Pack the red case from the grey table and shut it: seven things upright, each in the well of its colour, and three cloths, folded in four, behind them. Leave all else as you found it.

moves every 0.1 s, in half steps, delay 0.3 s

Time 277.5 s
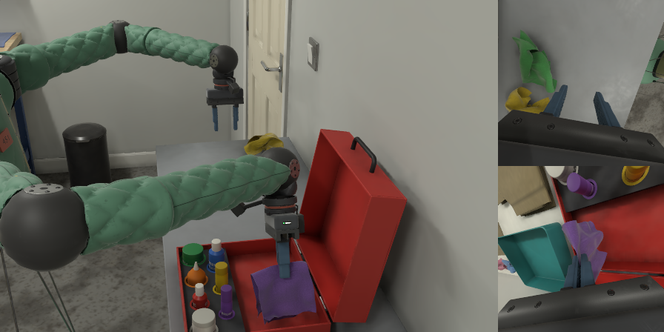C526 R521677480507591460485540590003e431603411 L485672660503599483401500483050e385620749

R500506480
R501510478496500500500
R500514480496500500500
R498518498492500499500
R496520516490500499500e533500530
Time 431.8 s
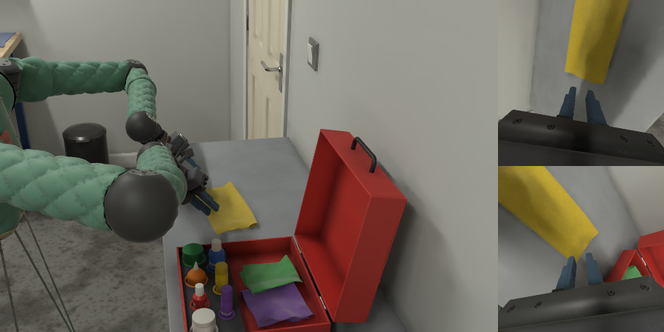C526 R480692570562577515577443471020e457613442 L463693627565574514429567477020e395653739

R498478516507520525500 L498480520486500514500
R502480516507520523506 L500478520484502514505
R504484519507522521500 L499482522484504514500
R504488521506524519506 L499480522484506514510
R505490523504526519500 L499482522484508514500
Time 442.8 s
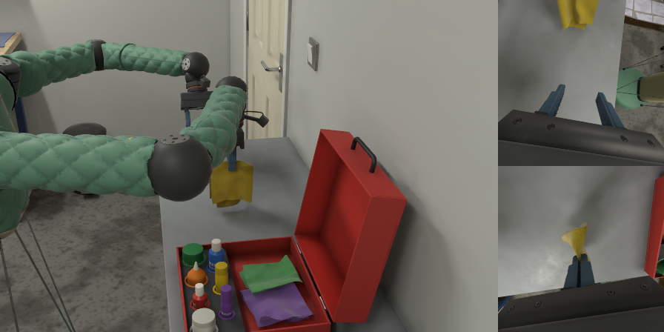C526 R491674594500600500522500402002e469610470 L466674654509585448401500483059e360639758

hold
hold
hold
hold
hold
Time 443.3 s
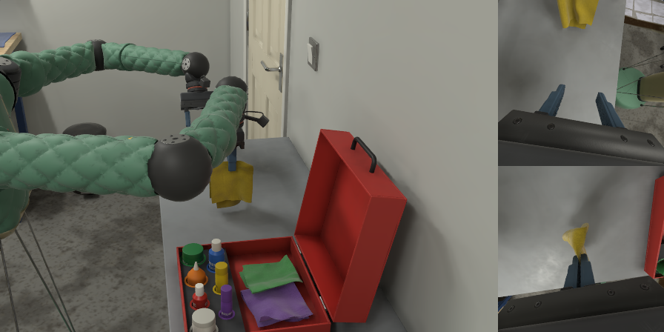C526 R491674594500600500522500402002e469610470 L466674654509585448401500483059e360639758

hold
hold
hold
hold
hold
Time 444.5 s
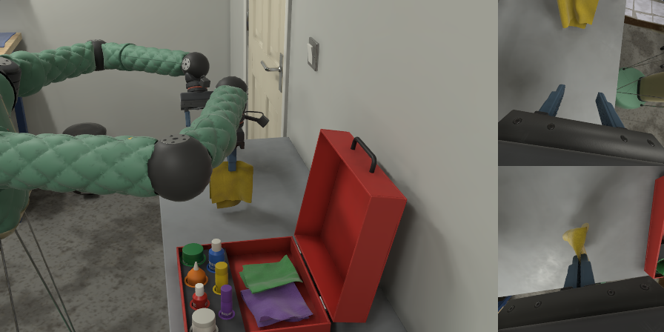C526 R491674594500600500522500402002e469610469 L466674654509585448401500483059e360639758

R520496454504502500500
R525494447506504501500
R527494441506504501500e482512451
R528494437508504501500e480506453
R526494439508502501500e478510451
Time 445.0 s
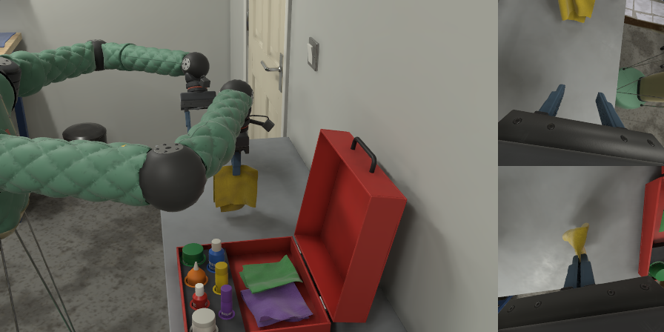C526 R495674586499600502521503402002e466611461 L466674654509585448401500483059e360639758

R526496439508502501500
R524500438508502501500
R521502440510502501500
R519502442510502501500
R517504442512502501500
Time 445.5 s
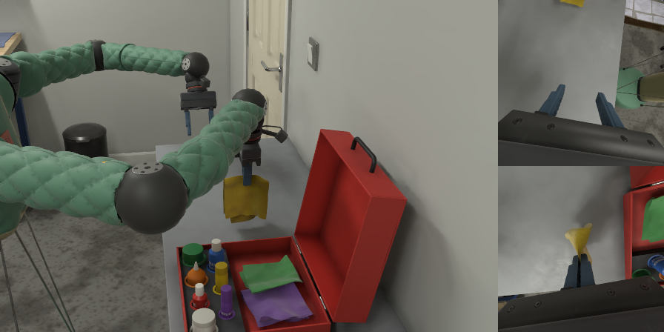C526 R502673571498600509518509402002e460613446 L466674654509585448401500483059e360640759

R515506443512500501500
R515506443512500503500e473520458
R515508445514500504500e473518460
R513510445514500502500
R511510447514500502500
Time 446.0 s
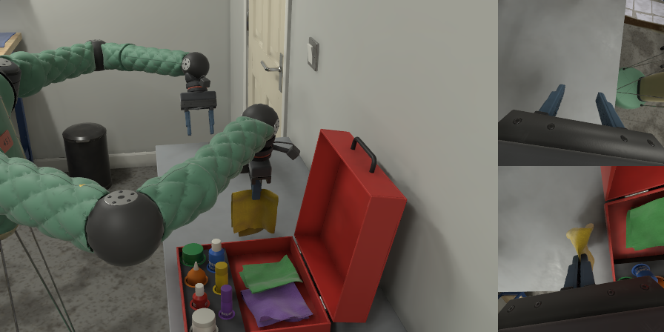C526 R508675555497598519517519403002e451619432 L466674654509585448401500483059e360640759

R508510451514500502500
R510510455514500502500
R507514457512500501500
R507514463512500503500
R505514460514502504500
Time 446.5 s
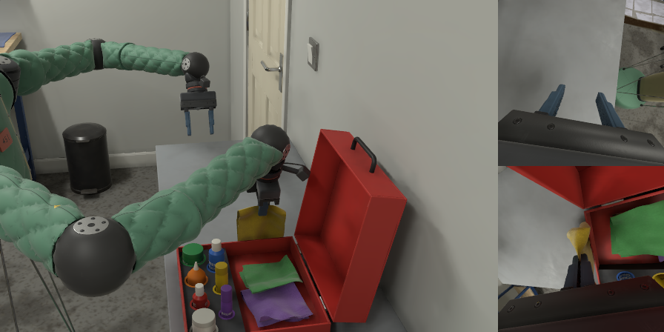C526 R511678542495595531516531406002e442623420 L466674654509585448401500483059e360639759

R505514462514500502500
R505514460514500502500
R505516460514500502500
R505516460514500502500
R504516464512500501500
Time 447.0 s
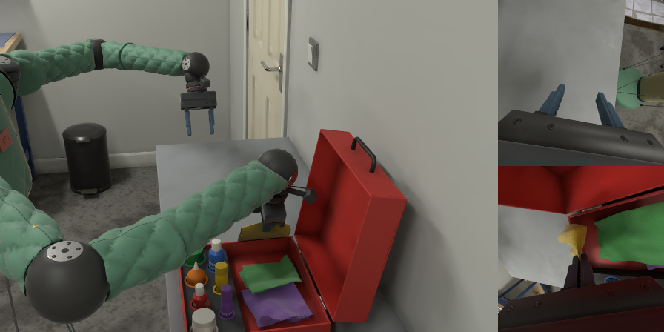C526 R513682531493591542515542411002e434628412 L466674654509585448401500483059e360639759

R504516464512500501500e489512491
R504516466512500501500
R504516466512500503500
R504514466512500503500
R504514470512500501500
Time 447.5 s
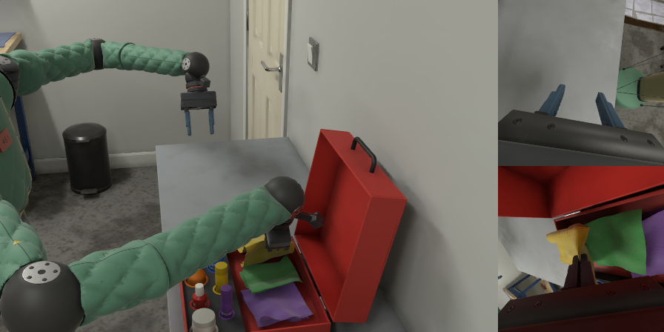C526 R515687521491585552514553416002e427632406 L466674654509585448401500483059e360639759

R503512476510500501500
R500508482506500501500
R499502490504500500500
hold
R498498500
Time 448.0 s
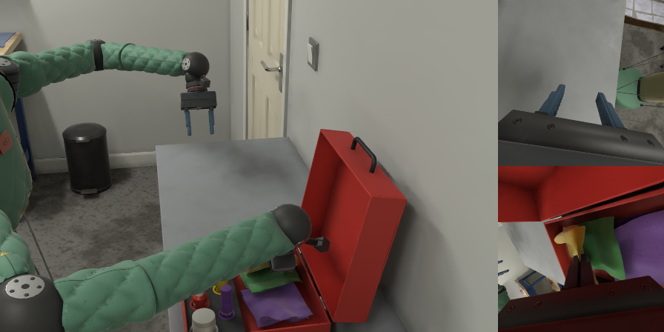C526 R517692513489579561513562422002e422635402 L466674654509585448401500483059e360640759

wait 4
R498496502
R498496504
hold
hold
hold
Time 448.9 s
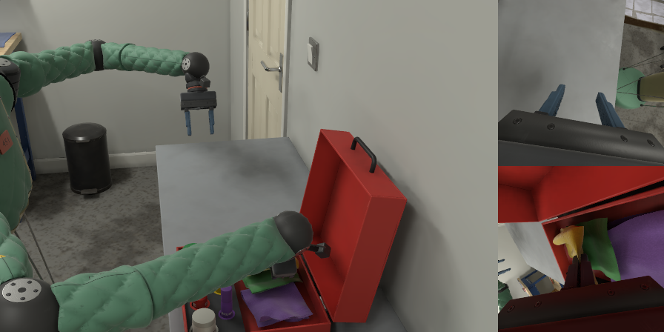C526 R517692512489578562513563423002e421636402 L466674654509585448401500483059e360640759

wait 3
R498498498502500500500
R499500494504500500500
R499506490508500501500
R500508486512500501500
R500510484514500502500
R500512484514500502500
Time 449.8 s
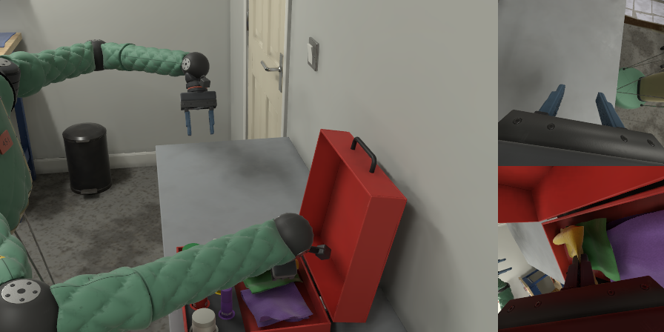C526 R517693511489576564513565425002e421636402 L466674654509585448401500483059e360640759

R499508488512500501500
R499504492508500501500
hold
hold
hold
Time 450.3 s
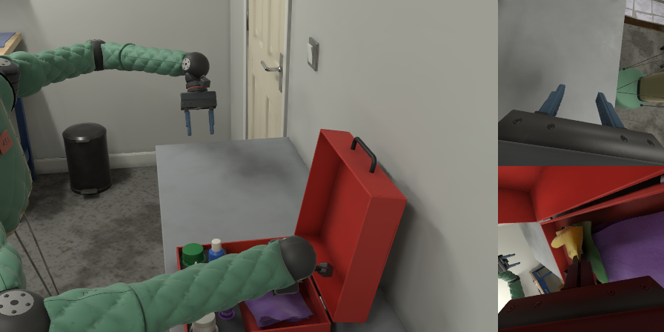C526 R517696508488569572512573432002e418640400 L466674654509585448401500483059e360640759

hold
hold
hold
R496492500500500500511
R498486498500500500519
R499480492
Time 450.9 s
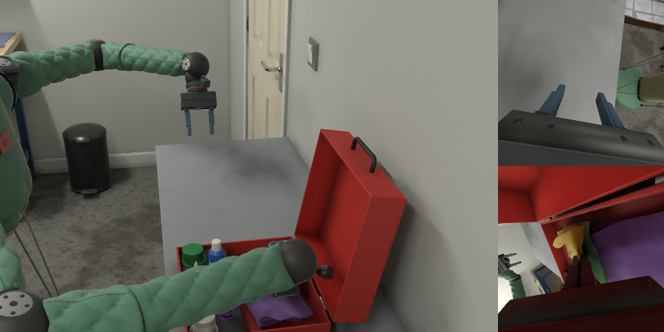C526 R517696507487568572512573433002e418640400 L466674654509585448401500483059e360640759

R500476486
R502470480e506488503
R503464478498500500500
R500464482496500500500
R497464488492500499505
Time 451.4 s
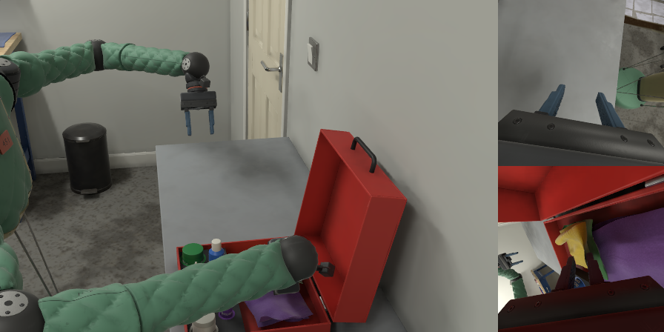C526 R517693505487568572512573433021e417639399 L466674654509585448401500483059e360640758

R492464499484500496500
R487462508476500495509
R484460516470500494500
R483458520468500494503
R483460520468500494500
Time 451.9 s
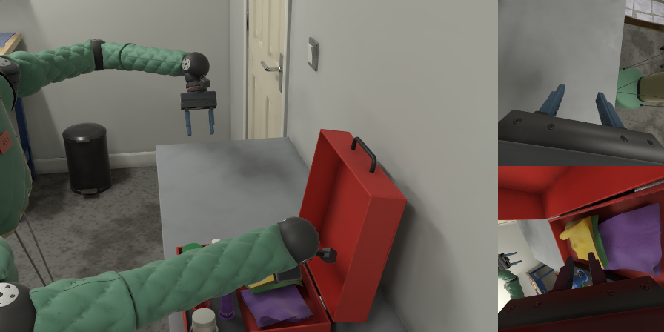C526 R517684502489574566513567427030e416634398 L466674654509585448401500483059e360639759

R481460520468500494504
R481460520468500494500
R484462518470500496500e537472525
R486470514476500497500e533474526
R489474511482500496500
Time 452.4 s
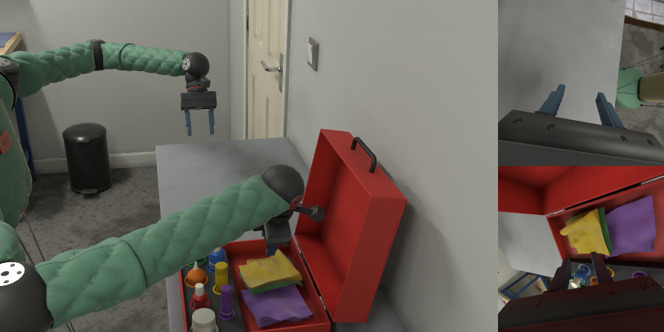C526 R513674507493590543515543411037e420628400 L466674654509585448401500483059e360639758

R491484505488500499500
R496488503494500499503
hold
R498496502
hold
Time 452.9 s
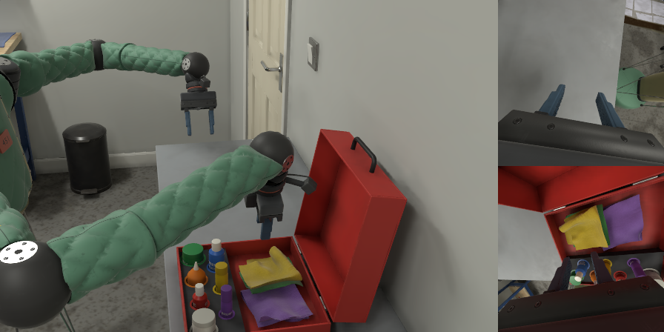C526 R511668510495596526516527405037e425622404 L466674654509585448401500483059e360639758

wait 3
R498492500498502500500
R498486498498506498500
R500476498498514498500
R502466496496520498500
R507456495495526495500
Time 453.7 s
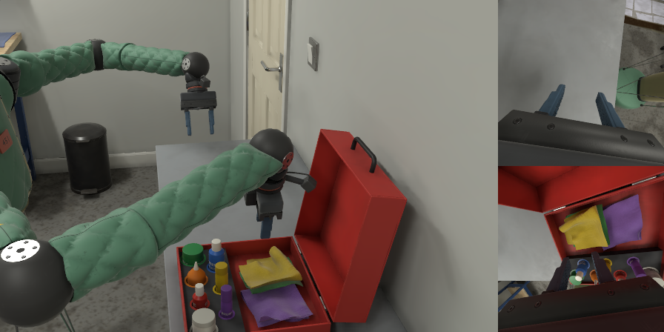C526 R511667510496597525515526404040e425621404 L466674654509585448401500483059e360639759

R507450495495530493503
R507446493495534493500
R507446493495532495500
R507446493495532495500e509476509
R507446495495534493500
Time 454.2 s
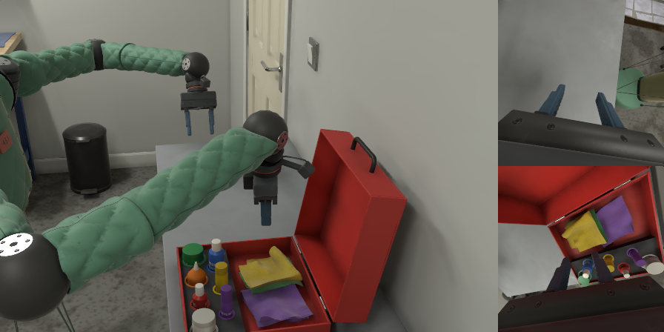C526 R512657509505597522495522403040e424618404 L466674654509585448401500483059e360639759

R509446495495534493500
R511446495497532496500
R515446496499532496500
R519448496501532494500
R521448496503534494500
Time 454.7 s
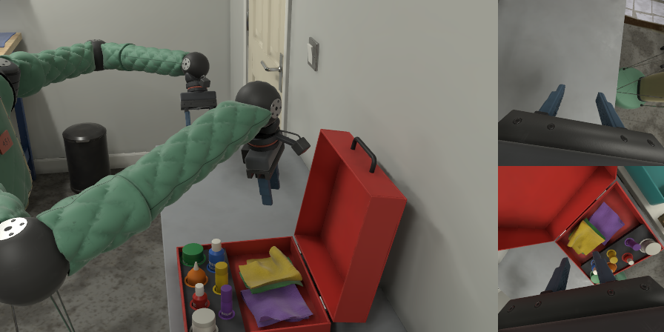C526 R515644507515598514466519408043e425612405 L466674654509585448401500483059e360640758

R523446497505534495500
R524448501505532495500e521474523
R526446501505532495500e521474523
R526444499507534495500
R526448499507534495500
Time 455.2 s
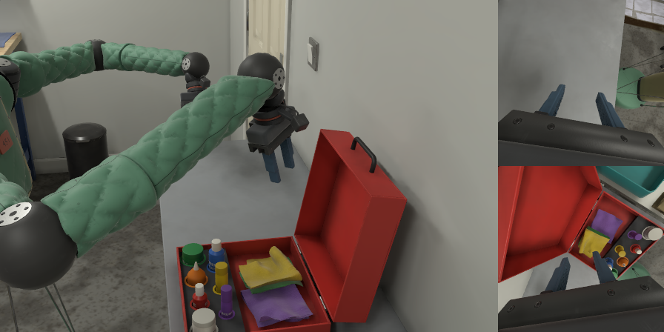C526 R521631506523597510441522422043e427608407 L466674654509585448401500483059e360640758

R532450500506532497500
R536454502506532497500
R542462503506530497500
R546466506506528497500
R552472506506524497500
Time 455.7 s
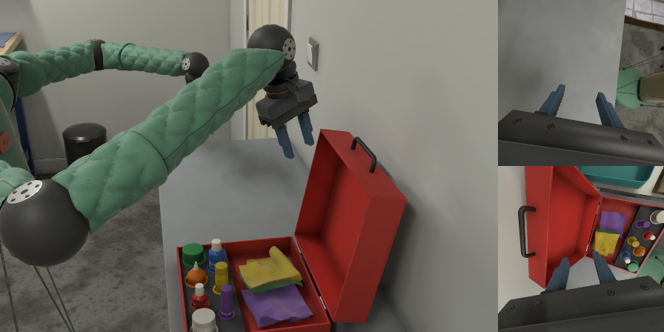C526 R529618506529595508422528445043e431602412 L466674654509585448401500483059e360639759

R555478509506524497500
R559486509506524499500e539488547
R563488510508522499500e542490551
R561488510508520499500e538492549
R554490507506518499500
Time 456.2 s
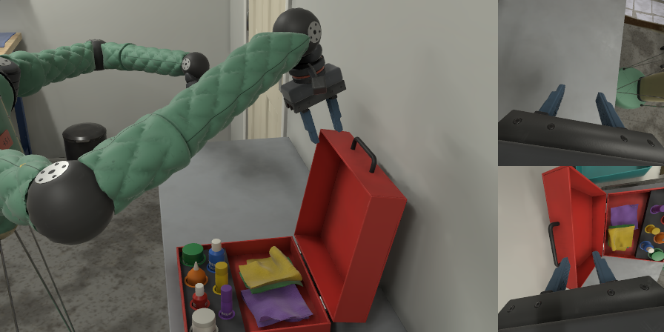C526 R543611508533594506411533467043e438598419 L466674654509585448401500483059e360639759

R538492505504512498500
R524494503502508498500
hold
hold
hold
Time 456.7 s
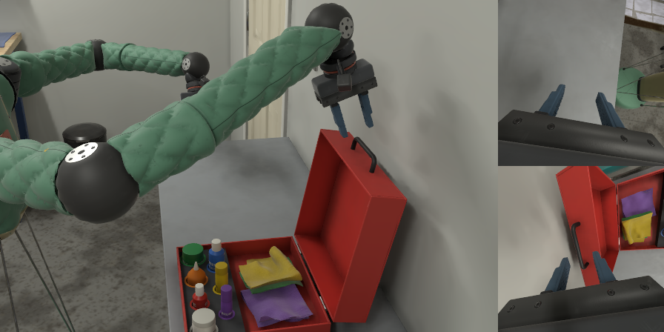C526 R557609510533594506407534483043e445595429 L466674654509585448401500483059e360639759

hold
hold
hold
R498498498
R499498496
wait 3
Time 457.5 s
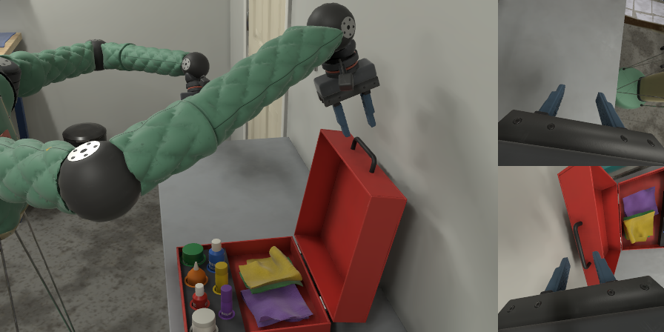C526 R558609510534594506408534484043e446595430 L466674654509585448401500483059e360639759

R500502500
R502510500500500500497
R506520501
R508528501
R510532501
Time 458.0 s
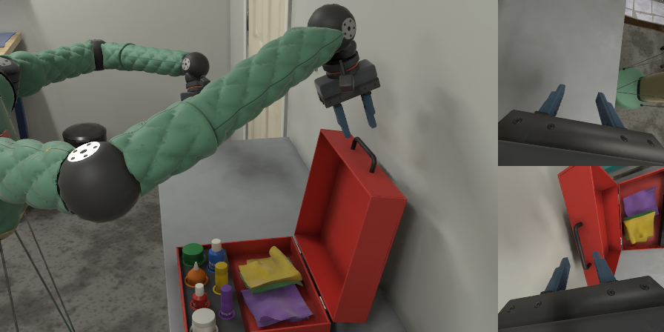C526 R559610510534594506408534484043e446596430 L466674654509585448401500483059e360639759

R510534499500500500496
R510532499
R510530501
R506524501
R502514500
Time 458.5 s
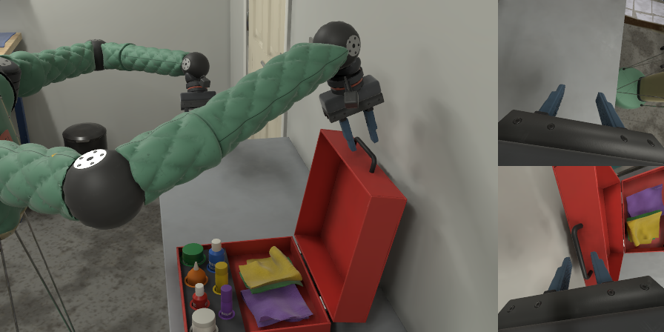C526 R562618510534594506407534484036e447599430 L466674654509585448401500483059e360639759

R500504500
hold
hold
hold
R500500500502500500496
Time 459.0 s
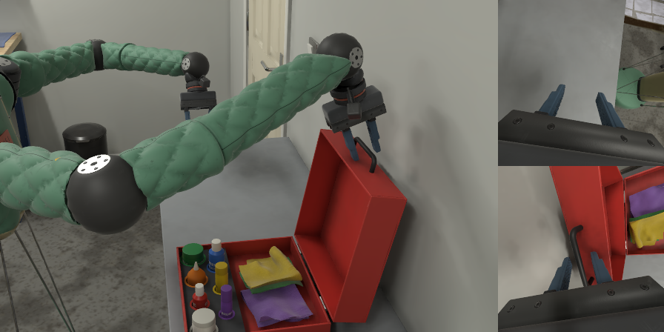C526 R563623511534594506407534484036e448601430 L465674654509585448401500483059e360639759

hold
hold
hold
R498498500500500498496
hold
R496496498500500500496
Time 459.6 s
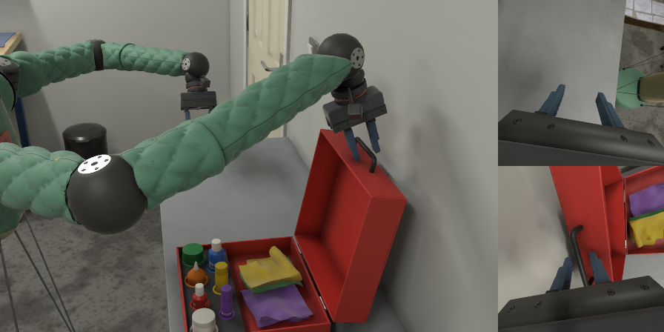C526 R563623511533594506407534484032e448601431 L466674654509585448401500483059e360639759

hold
R498496500500500500496
hold
R498496500500500498496
hold
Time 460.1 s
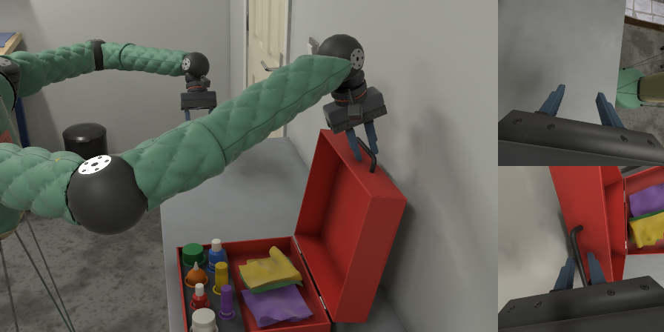C526 R563623511533594506407534484025e448601431 L466674654509585448401500483059e360639759

R496496498500500500496
hold
R498498500500500500497
R498498500
R498498500500500500497
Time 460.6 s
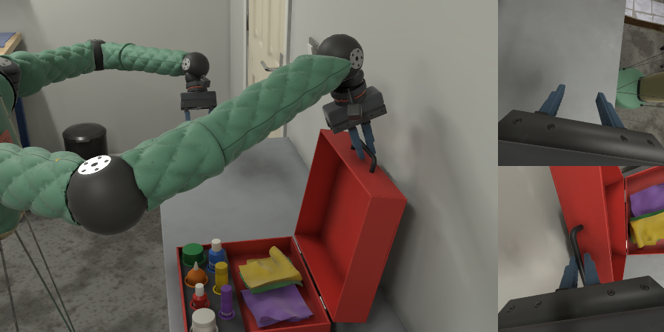C526 R563623511534594506407534484013e448601430 L466674654509585448401500483059e360639759

hold
hold
hold
R492496499
R488496497
R480494496
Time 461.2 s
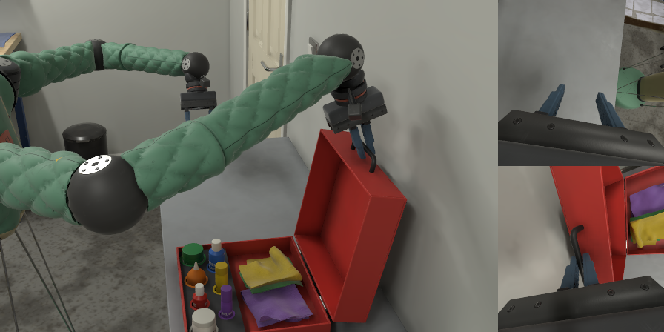C526 R563623511534594506407534484010e448601431 L466674654509585448401500483059e360639759

R474492495
R465490494
R459490493
R451490490
R445490489e482498480
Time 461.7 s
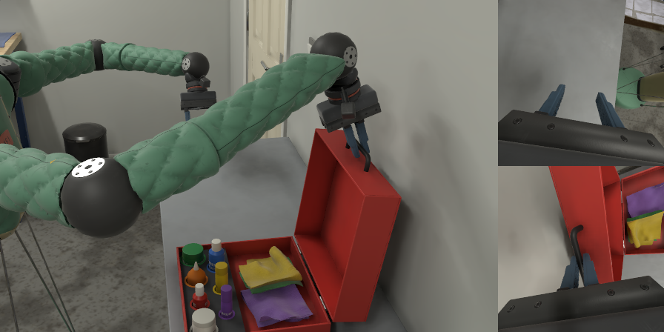C526 R560622510534594506408535484010e446601428 L466674654509585448401500483059e360639759

R443490489
R443492491
R449494492
R453496492500500502505
R463496493
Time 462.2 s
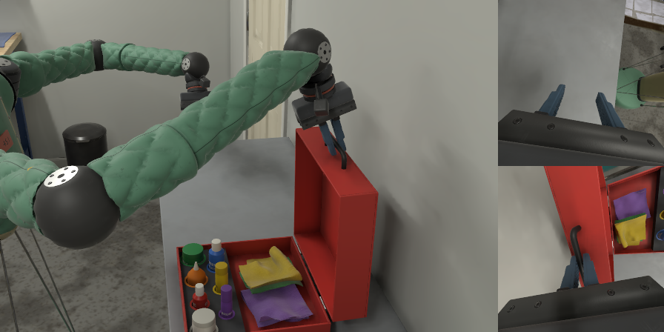C526 R547620508534594506408535484010e440601421 L465674654509585448401500483059e360640759

R470496496
R478496497
R484496498
hold
hold
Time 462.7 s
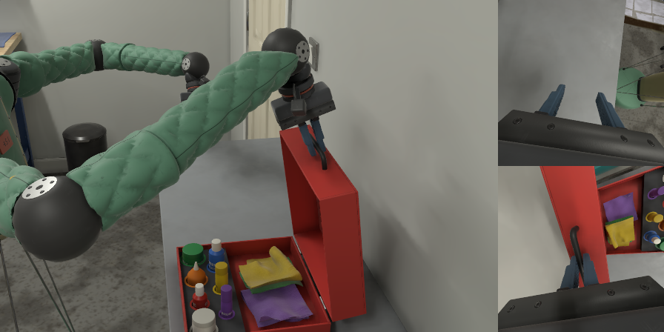C526 R537620506534594506407534484010e434602415 L466674654509585448401500483059e360640759

hold
R492496499
R488496499
R478498497
R470500496
R461502493
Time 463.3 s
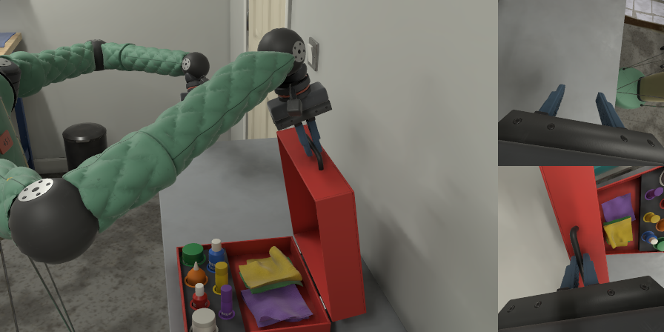C526 R535620506534594506407534484010e433602414 L466674654509585448401500483059e360640759

R451504492e484504484
R441506491e478506479
R437510490e475508477
R435514490
R435516490
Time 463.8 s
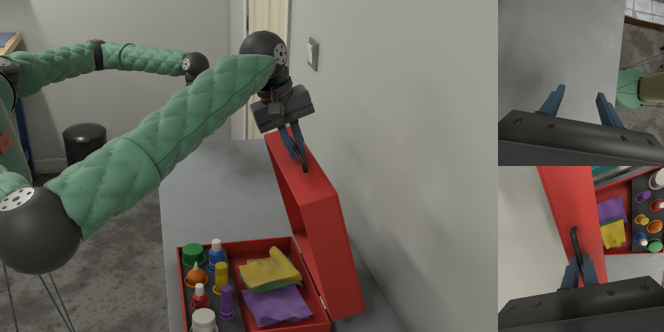C526 R526621504534594506408534484010e429603409 L466674654509585448401500483059e360639759

R435518490
R433522490
R435526490
R437528490
R439530490
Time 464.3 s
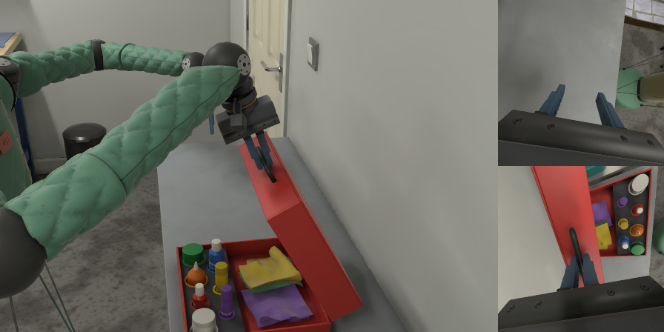C526 R509626501534594506408534484010e419606401 L466674654509585448401500483059e360640758

R440532493e468512478
R442536493
R444538493
R446540493
R446544493
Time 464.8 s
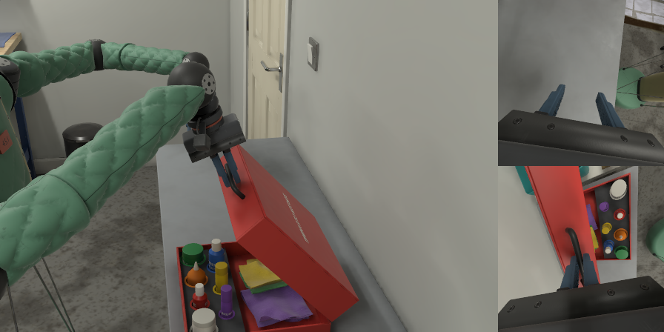C526 R493634498534594505408534483010e408611393 L466674654509585448401500483059e360639758

R450546494502502500500
R452546494
R454550494
R458550495
R460552495
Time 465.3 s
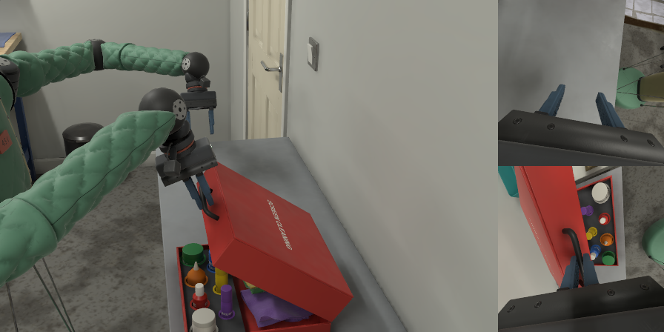C526 R480646496534594505408535483010e398616388 L466674654509585448401500483059e360639758

R464548498
R468548498
R470546498
R474544499
R478540499
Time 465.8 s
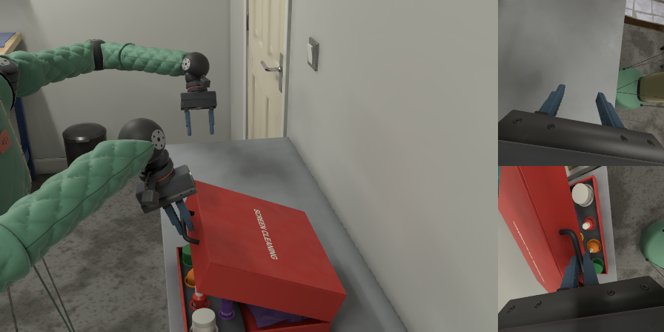C526 R470661494534594505408535483010e389620383 L466674654509585448401500483059e360639758

R480538500
R482536500
R484532500
R488528501
R488528501
